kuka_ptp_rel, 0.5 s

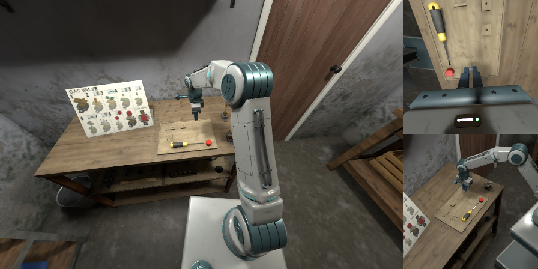R joints -15 36 14 86 -10 59 -70, 583 231 151, 1 0 -100, 98 19 1, 8. Torso joints 524. Camera 1 155 691, 64 4 -77, 7 -100 0

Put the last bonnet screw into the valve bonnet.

PTP_REL {A1 12.32, A2 -7.12, A3 -0.23, A4 10.64, A5 1.52, A6 -3.81, A7 -11.97}
GRIP(0.0)
